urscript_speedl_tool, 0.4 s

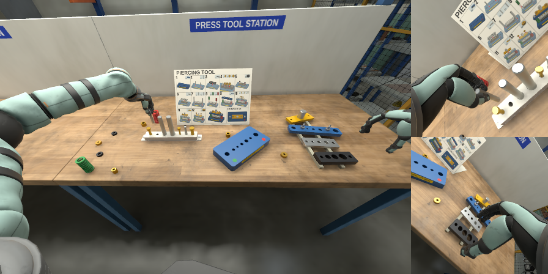R 475 295 293, 0 100 0, -2 0 100, 65, tips 13 0 104, 20 78 106, 5 78 105. L -263 355 551, 0 100 0, -6 0 -100, 4, tips 13 -31 104, 19 -47 105, 5 -48 105. Base. Camera 517, -2 68 73, 100 3 0

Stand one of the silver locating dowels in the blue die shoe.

speedl(in_tool([-0.003, -0.009, -0.001, -0.01, 0.00, 0.00]), a=5) # right
rq_move(48) # right
set_thumb([0.000, 0.000, 0.000]) # right
set_index([0.000, 0.000, 0.000]) # right
set_middle([0.000, 0.000, 0.000]) # right
speedl(in_tool([0.004, 0.009, -0.006, 0.01, 0.00, 0.00]), a=5) # left
rq_move(255) # left
set_thumb([0.000, 0.000, 0.000]) # left
set_index([0.000, 0.000, 0.000]) # left
set_middle([0.000, 0.000, 0.000]) # left
set_base([0.046, 0.020, -0.026])
